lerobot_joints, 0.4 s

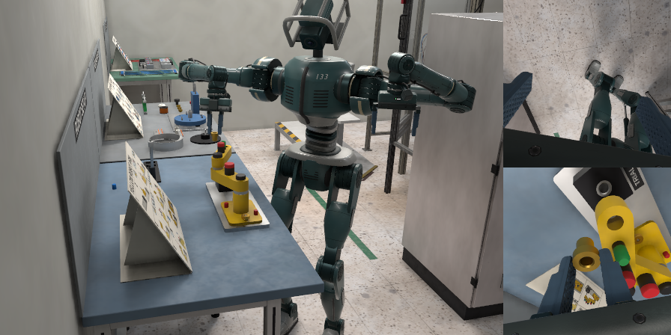R joints 101 72 -89 132 -90 84 -139, 378 -244 1086, 25 10 -96, -35 93 0, 26. L joints 114 87 -84 120 -73 115 -123, 311 390 1168, 0 0 -100, 34 -94 0, 110. Torso joints 453. Base. Camera 1828 779 1608, -80 -48 -35, -51 86 0
{"right_j1.pos": 100.8, "right_j2.pos": 71.6, "right_j3.pos": -89.0, "right_j4.pos": 132.4, "right_j5.pos": -90.1, "right_j6.pos": 84.0, "right_j7.pos": -139.4, "right_grip.pos": 24, "left_j1.pos": 114.0, "left_j2.pos": 86.8, "left_j3.pos": -84.3, "left_j4.pos": 119.7, "left_j5.pos": -72.8, "left_j6.pos": 114.6, "left_j7.pos": -123.4, "left_grip.pos": 100, "t1.pos": 453.4, "forward.pos": 0.0, "left.pos": 0.0, "turn_left.pos": 0.0}

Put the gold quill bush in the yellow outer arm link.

{"right_j1.pos": 100.4, "right_j2.pos": 66.8, "right_j3.pos": -88.4, "right_j4.pos": 136.4, "right_j5.pos": -91.1, "right_j6.pos": 84.3, "right_j7.pos": -130.5, "right_grip.pos": 0, "left_j1.pos": 114.0, "left_j2.pos": 86.8, "left_j3.pos": -84.2, "left_j4.pos": 119.8, "left_j5.pos": -72.8, "left_j6.pos": 114.6, "left_j7.pos": -123.3, "left_grip.pos": 100, "t1.pos": 453.4, "forward.pos": 0.1, "left.pos": 0.1, "turn_left.pos": 0.0}
